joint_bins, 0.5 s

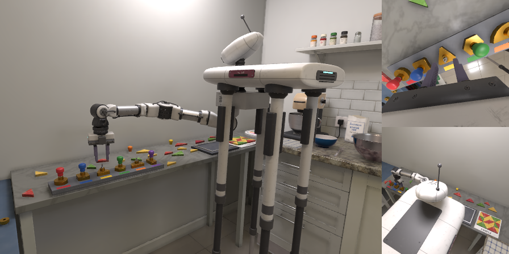R joints -47 99 -94 53 -81 93 -69, 432 644 960, 1 0 -100, -19 -98 0, 37. Torso joints 623. Base. Camera -644 982 1320, 76 -62 -19, -63 -78 2

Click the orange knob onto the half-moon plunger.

176 138 127 177 123 129 124 117 128 128 128 128
